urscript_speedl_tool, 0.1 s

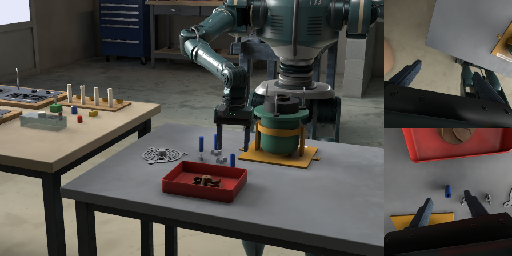R 123 523 1527, 0 100 0, -97 0 23, 68. L 685 289 1665, 0 100 0, -97 0 24, 110. Base. Camera 599, 0 29 96, 100 0 0

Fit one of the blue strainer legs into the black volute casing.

speedl(in_tool([0.001, 0.000, 0.042, 0.00, 0.00, 0.00]), a=5) # right
rq_move(98) # right
speedl(in_tool([0.000, 0.000, 0.000, 0.00, 0.00, 0.00]), a=5) # left
rq_move(0) # left
set_base([0.000, 0.000, 0.00])
